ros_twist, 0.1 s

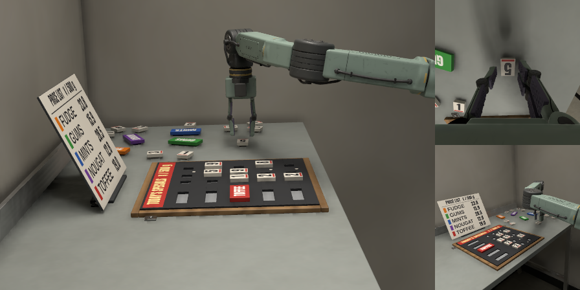R 723 -378 50, 0 0 -100, -99 11 0, 42. Base. Camera 860 1618 485, -3 -97 -23, -100 4 -4

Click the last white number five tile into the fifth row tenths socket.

twist: {linear: {x: -0.003, y: 0.003, z: -0.031}, angular: {x: 0.00, y: 0.00, z: 0.00}}
gripper: {position: 0.042}
cmd_vel: {linear: {x: 0.000, y: 0.000}, angular: {z: 0.00}}
